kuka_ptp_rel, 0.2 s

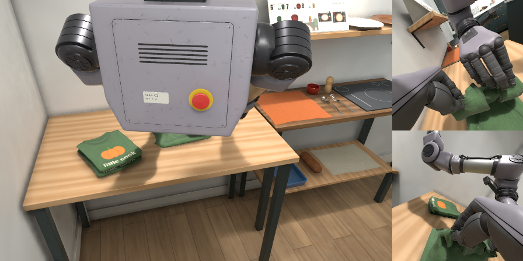R joints 37 -15 61 51 -107 -79, 494 43 143, -26 35 -90, -20 89 41, 0, tips 13 38 124, 21 50 126, 5 52 126, -11 47 121, -28 48 109. L joints 31 -8 79 30 -87 -45, 592 93 144, -6 -15 -99, -57 81 -9, 0, tips 14 -37 126, 21 -52 126, 5 -52 126, -11 -48 122, -28 -49 109. Torso joints 538. Base. Camera -590 -85 756, 83 7 -55, 9 -100 1

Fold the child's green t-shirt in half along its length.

R: PTP_REL {A1 0.11, A2 -0.01, A3 -0.17, A4 0.00, A5 0.07, A6 -0.05}
L: PTP_REL {A1 0.08, A2 0.05, A3 -0.08, A4 0.03, A5 0.01, A6 -0.02}
L: GRIP(0.0)
SET_base({forward -8.0, left 16.3, turn_left 0.00})
